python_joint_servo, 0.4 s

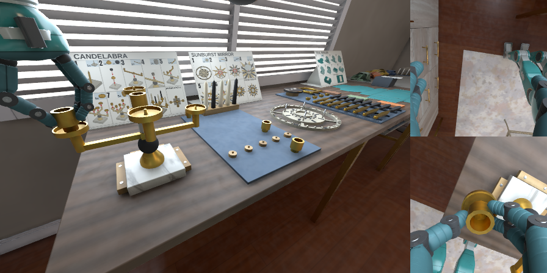R joints 93 24 -61 71 78 -98 130, 526 17 177, 1 0 -100, 40 -92 0, 21, tips 0 -19 144, 12 18 146, -12 19 146. L joints 88 137 -54 120 -55 102 -77, 221 468 396, 0 0 -100, 0 -100 0, 126, tips 0 75 145, 12 -74 147, -12 -74 147. Torso joints 464. Base. Head -34 30. Camera 182 -50 276, 72 -48 -50, -56 -83 0
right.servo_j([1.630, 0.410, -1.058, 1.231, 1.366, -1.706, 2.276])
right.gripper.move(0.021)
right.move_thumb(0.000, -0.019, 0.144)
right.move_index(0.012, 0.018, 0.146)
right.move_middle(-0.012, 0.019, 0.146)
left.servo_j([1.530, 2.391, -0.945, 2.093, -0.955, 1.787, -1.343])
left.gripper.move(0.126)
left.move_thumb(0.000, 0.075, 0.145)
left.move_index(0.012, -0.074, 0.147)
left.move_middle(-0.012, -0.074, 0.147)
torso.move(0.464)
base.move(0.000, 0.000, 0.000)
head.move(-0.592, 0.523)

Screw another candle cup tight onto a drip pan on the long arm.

right.servo_j([1.630, 0.414, -1.058, 1.242, 1.369, -1.708, 2.232])
right.gripper.move(0.007)
right.move_thumb(0.000, -0.016, 0.143)
right.move_index(0.012, 0.015, 0.145)
right.move_middle(-0.012, 0.016, 0.145)
